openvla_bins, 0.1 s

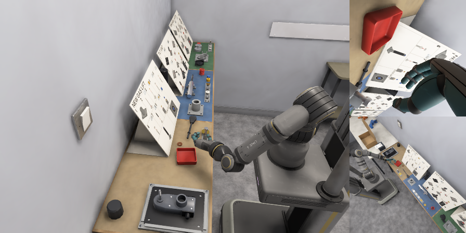R 119 81 1035, 13 -43 89, -99 -9 10, 28, tips 13 19 105, 20 59 105, 6 59 105. Base. Camera 807, 1 -80 -61

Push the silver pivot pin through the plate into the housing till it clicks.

128 128 128 128 128 128 89 128 128 128 128 128 128 128 128 128 119 115 128
